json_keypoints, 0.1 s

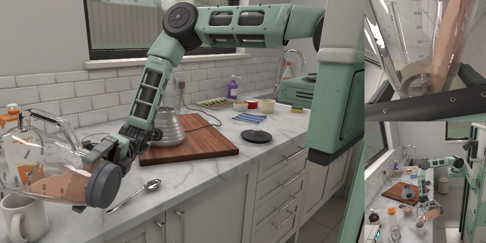R 449 383 165, -59 81 0, 27 19 -94, 105. Camera 23 506 422, 72 -62 -31, -65 -76 0
{"arm": {"points": [520.1, 285.6, 165.3, 432.7, 370.7, 223.8, 466.2, 394.5, 105.8]}}

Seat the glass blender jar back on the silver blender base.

{"arm": {"points": [521.2, 285.8, 167.4, 435.4, 371.4, 222.1, 465.7, 394.1, 113.8]}}
